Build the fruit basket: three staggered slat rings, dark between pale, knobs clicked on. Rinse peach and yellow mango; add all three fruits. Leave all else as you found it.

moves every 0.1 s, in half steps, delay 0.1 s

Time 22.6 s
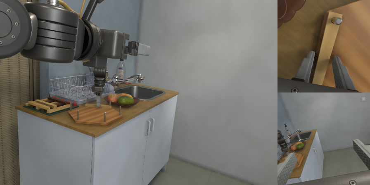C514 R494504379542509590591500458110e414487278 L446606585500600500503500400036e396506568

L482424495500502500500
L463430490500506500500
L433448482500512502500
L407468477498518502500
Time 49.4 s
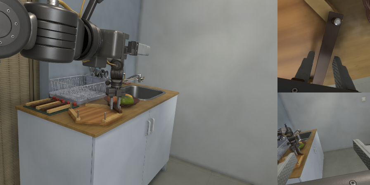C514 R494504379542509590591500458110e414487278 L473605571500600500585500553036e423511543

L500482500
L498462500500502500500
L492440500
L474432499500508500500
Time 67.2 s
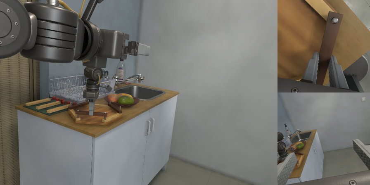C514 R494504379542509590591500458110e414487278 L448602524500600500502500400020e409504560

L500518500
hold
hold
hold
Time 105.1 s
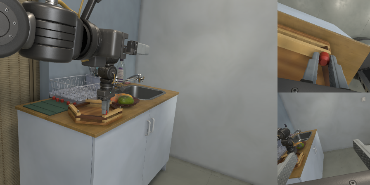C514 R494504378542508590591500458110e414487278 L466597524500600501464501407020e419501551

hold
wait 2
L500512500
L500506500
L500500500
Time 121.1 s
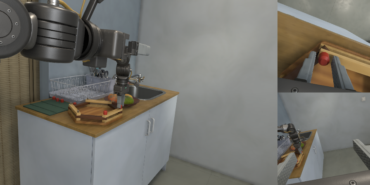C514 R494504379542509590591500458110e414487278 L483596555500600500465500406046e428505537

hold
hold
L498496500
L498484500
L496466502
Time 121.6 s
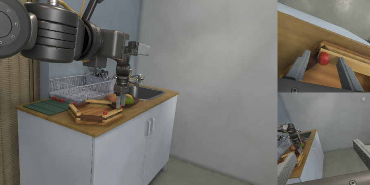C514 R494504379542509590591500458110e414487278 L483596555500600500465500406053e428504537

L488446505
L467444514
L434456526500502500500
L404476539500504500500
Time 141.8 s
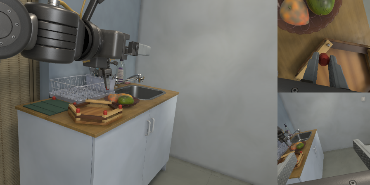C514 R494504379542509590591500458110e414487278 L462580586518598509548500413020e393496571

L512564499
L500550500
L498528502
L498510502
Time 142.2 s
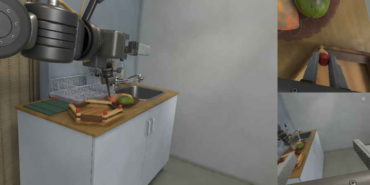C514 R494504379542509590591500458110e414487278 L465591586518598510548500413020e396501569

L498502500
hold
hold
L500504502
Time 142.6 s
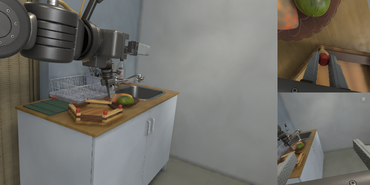C514 R494504379542509590591500458110e414487278 L464592586518598510548500413020e396502569

L500510502
L500516500
L500516500
L500516498
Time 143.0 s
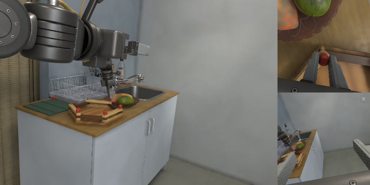C514 R494504379542509590591500458110e414487278 L464594586518598510548500413020e396503568

L500512498
hold
L500502500
hold
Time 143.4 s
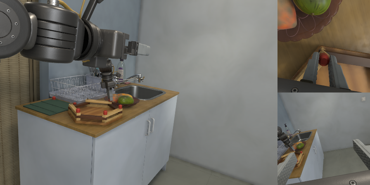C514 R494504379542509590591500458110e414487278 L464596586518598510548500413020e397504568

hold
hold
L500500500500500500511
hold
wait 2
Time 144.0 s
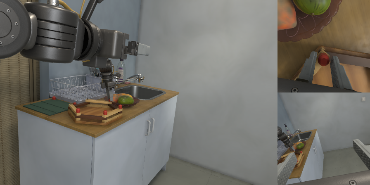C514 R494504379542509590591500458110e414487278 L464597586518598510548500413031e397504568

L500492500
L500480500
L502472496498500506500
L505478484491500518500
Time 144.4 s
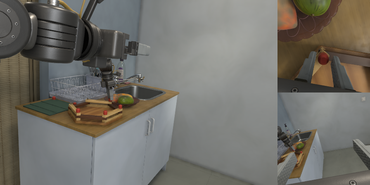C514 R494504379542509590591500458110e414487278 L464593586517598509549500413031e397503568

L509490476487500525500
L511504477486500527500
L509514482491500520500
L507518490495500510500
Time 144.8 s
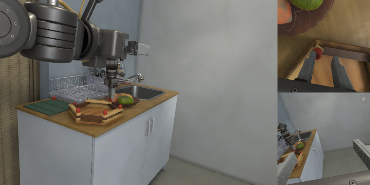C514 R494504379542509590591500458110e414487278 L466593582502600501548500413031e410503559

L502520494
L500524496498500500500
L502518496
L502504496
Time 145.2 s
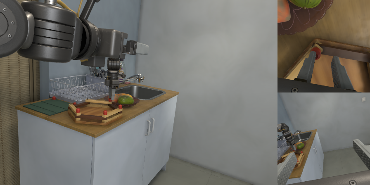C514 R493504378542508590591500458110e414487278 L466593582500600502549501413031e417505551

L496500498498500496500
L493492510505502482500
L489490521512500473500
L487498525514500473500e402508573
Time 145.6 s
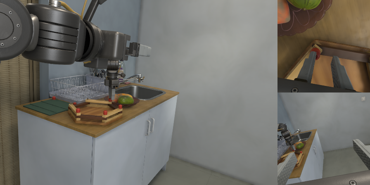C514 R495504378542509590591501458110e414488278 L466593583509599505548501413031e405503563

L491512518509500478500e432520542
L499524510505500488500
L502524502
L502516498
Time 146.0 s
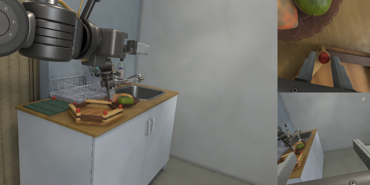C514 R494504379542509590591500458110e414487278 L464595586518598510549500413031e396506568

hold
hold
hold
L500500500500500500470
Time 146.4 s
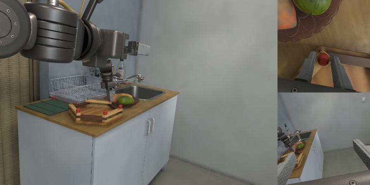C514 R494504379542509590591500458110e414487278 L464597586518598510549500413031e396507568

hold
hold
hold
hold
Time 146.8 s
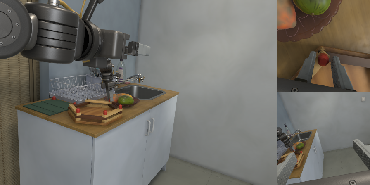C514 R494504379542509590591500458110e414487278 L465597586518598510549500413031e396507568

hold
hold
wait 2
L500498500
L500496500
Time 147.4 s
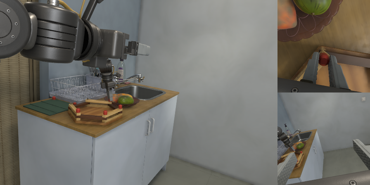C514 R494504379542509590591500458110e414487278 L464597586518598510549500413020e396507568

hold
hold
hold
L500498500
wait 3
L500498500500500500514
hold
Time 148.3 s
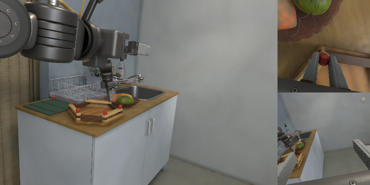C514 R494504379542509590591500458110e414487278 L464597586518598510549500413020e396507568

hold
hold
L498498500
L498488500
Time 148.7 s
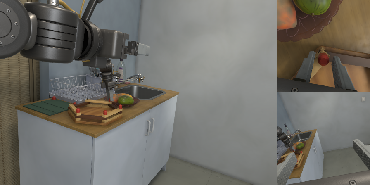C514 R494504379542509590591500458110e414487278 L464596586518598510549500413034e396507568

L500472500
L500446500
L494428500
L478424505
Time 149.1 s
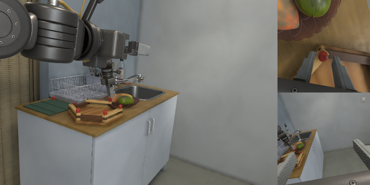C514 R494504379542509590591500458110e414487278 L464587586518598510549500413034e394502570

L455436510
L427456520
L404474525500500500500
L384488530
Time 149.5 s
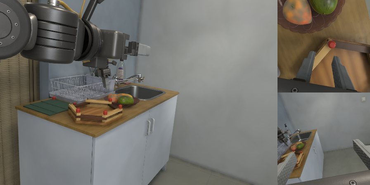C514 R494504379542509590591500458110e414487278 L452577589518598510549500413034e380497577

L372496531
L366500531
L366500531
L366500531
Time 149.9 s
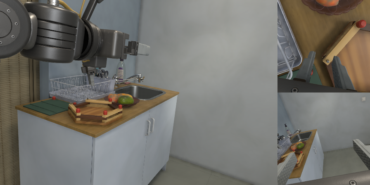C514 R494504379542509590591500458110e414487278 L429577594518598510549500413034e361495582

L368500531
L368500531
L368500533e387470486
L368500533e389472478
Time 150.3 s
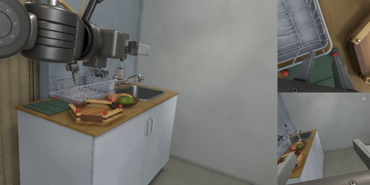C514 R494504379542509590591500458110e414487278 L399577601518598510549500413034e331487581

L370502531e393474472
L378510527e409476471
L394522526e429482474
L417544521e457494484
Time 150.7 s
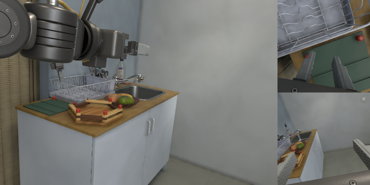C514 R494504379542509590591500458110e414488278 L375579607518598510549500413034e313483576

L441562515e486506495
L467582508e512516507
L486590505e531524514
L496574502e533524514
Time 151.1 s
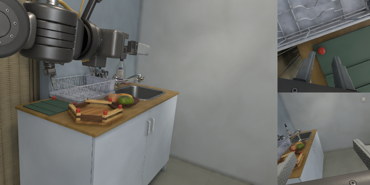C514 R494504379542509590591500458110e414487278 L367594609518598510549500413034e314486576

L498550500e522518509
L500522500
hold
hold
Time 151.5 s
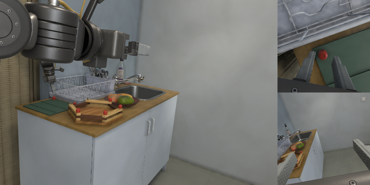C514 R494504379542509590591500458110e414487278 L367601609518598510549500413034e318488577

hold
hold
L500508500
L500518500
L500530500
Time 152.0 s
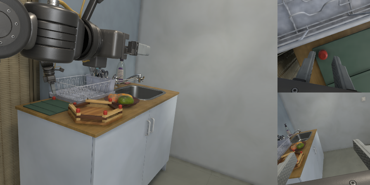C514 R494504379542509590591500458110e414487278 L366601609518598510549500413034e319488578

L500538500
L502536500
L500526500
L498514500
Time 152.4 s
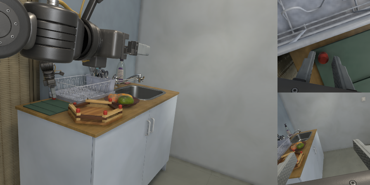C514 R494504379542509590591500458110e414487278 L367608609518598510549500413034e324490579

L498504498
hold
hold
hold
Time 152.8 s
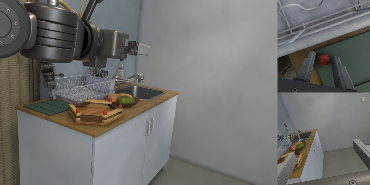C514 R494504379542509590591500458110e414487278 L367609609518598510549500413034e324491579

L500500500500500500467
L500500500
hold
hold
hold
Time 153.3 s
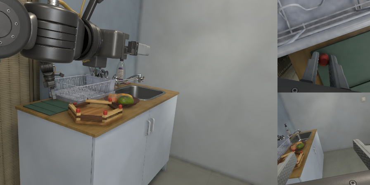C514 R494504379542509590591500458110e414487278 L367609609518598510549500413020e324491579

hold
L500494500
L500480500
L500458500
L498432500
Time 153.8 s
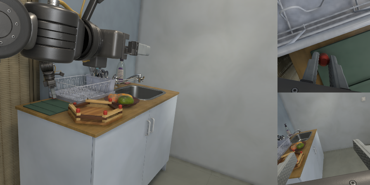C514 R494504379542509590591500458110e414487278 L367607609518598510549500413020e323490579

L504418492
L513418483
L530434464
L547454443
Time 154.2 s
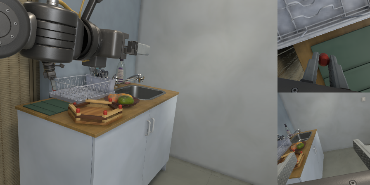C514 R494504379542508590591500458110e414487278 L369590606518598510549500413020e313484576

L564474421
L579488404
L588496395e553520519
L590500391e571528522
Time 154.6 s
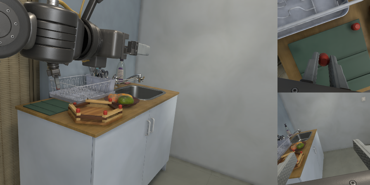C514 R494504379542509590591500458110e414487278 L384587588518598510549500413020e319485578

L590500391
L590500391
L588502391
L584504394
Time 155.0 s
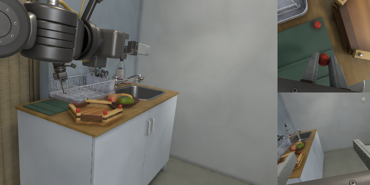C514 R494504379542509590591500458110e414487278 L401587567518598510549500413020e339491582

L571510412
L545522442
L522528471
L505524490
